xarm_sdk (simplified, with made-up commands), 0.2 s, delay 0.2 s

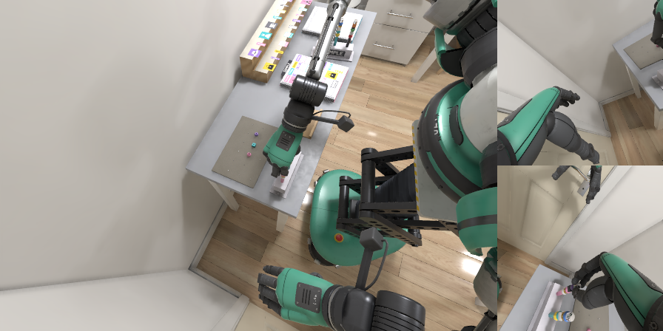R 413 80 962, 0 0 -100, 35 94 0, 3, tips 15 37 124, 24 54 125, 6 57 125, -10 41 57, -22 41 51. L 356 347 1017, 0 0 -100, -100 0 0, 96, tips 15 12 123, 21 -106 124, 4 -106 125, -13 -107 122, -28 -104 102. Base. Camera 405 320 1537, 17 -36 -92, -97 -22 -10
right.set_servo_cartesian([413.3, 80.1, 961.7, 180.0, 0.1, 159.4])
right.set_gripper_position(29)
right.move_thumb(14.9, 36.9, 123.8)
right.move_index(24.2, 53.7, 125.0)
right.move_middle(6.0, 56.6, 124.6)
right.move_ring(-9.8, 41.3, 56.5)
right.move_little(-21.8, 41.3, 51.2)
left.set_servo_cartesian([355.7, 347.1, 1016.6, 180.0, 0.0, -90.0])
left.set_gripper_position(850)
left.move_thumb(15.0, 12.0, 123.1)
left.move_index(21.1, -105.7, 124.2)
left.move_middle(4.0, -106.2, 125.3)
left.move_ring(-12.6, -106.9, 121.5)
left.move_little(-28.2, -104.4, 102.2)
base.move(0.0, 0.0, 0.0)

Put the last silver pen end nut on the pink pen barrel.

right.set_servo_cartesian([411.9, 81.3, 961.3, 180.1, 0.0, 120.4])
right.set_gripper_position(0)
right.move_thumb(16.2, 46.1, 120.6)
right.move_index(23.0, 50.3, 124.0)
right.move_middle(5.9, 52.5, 123.6)
right.move_ring(-9.8, 43.3, 55.5)
right.move_little(-21.5, 41.5, 50.7)
left.set_servo_cartesian([355.5, 347.0, 1016.7, 180.0, 0.0, -90.0])
base.move(0.1, 0.0, 0.0)
